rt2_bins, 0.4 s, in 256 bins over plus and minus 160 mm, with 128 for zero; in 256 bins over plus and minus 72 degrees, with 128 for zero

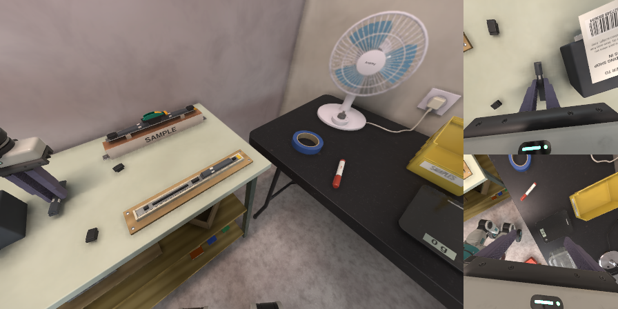R 342 -487 300, 0 0 -100, 0 -100 0, 128. L 420 453 28, 0 0 -100, -36 93 0, 17. Base. Camera 150 -4 438, 69 -4 -72, -5 -100 0

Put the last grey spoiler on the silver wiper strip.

0 128 128 128 128 128 128 0 126 81 162 128 127 168 236 128 128 128
